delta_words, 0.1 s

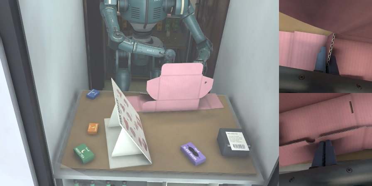R 200 907 1335, 3 92 -40, -99 -1 -10, 3. L 357 936 1274, 2 91 -41, -100 0 -4, 2. Base. Camera 1769, 2 57 82, 100 -4 0

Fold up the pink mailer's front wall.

R down 6 near 1 tipaway 1 open 2 L right 1 down 5 tipaway 0 close 2
